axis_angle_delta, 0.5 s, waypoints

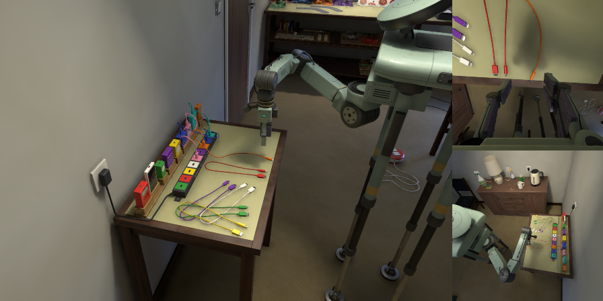R 547 186 123, -4 0 -100, 23 -97 -1, 60. Base. Camera 200 1275 872, 35 -73 -58, -90 -43 0

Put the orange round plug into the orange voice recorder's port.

position: -0.7 -2.5 -10.6; rotation: -0.01 0.01 -1.00 20.7; gripper: 2.0
base: 0.0 0.0 0.0
